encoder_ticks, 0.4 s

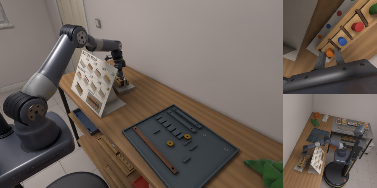R joints -21 62 47 -6 69 64, 653 210 89, 8 -7 -99, 66 75 0, 31. Torso joints 575. Base. Camera 70 -660 649, 55 61 -57, 74 -67 0
1806,2753,2578,1984,2830,2779,31,575,0,0,2048

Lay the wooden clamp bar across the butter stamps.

1825,2658,2583,1985,2921,2789,31,575,0,0,2048
